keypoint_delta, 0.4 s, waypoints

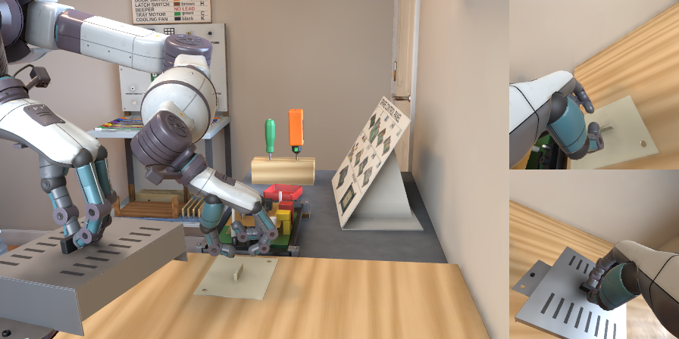R -223 245 671, 6 100 -2, 87 -7 -49, 4, tips 21 48 153, 33 72 154, 9 73 153. L -30 408 960, 10 99 0, -99 11 5, 10, tips 24 -37 133, 26 -80 135, 8 -54 93. Base. Camera 448, -1 25 97, 100 2 0

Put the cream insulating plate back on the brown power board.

R500499500504500498496501503t504529488i497485494m499488494 L497537503501500501500500499t500501500i500500500m500501500
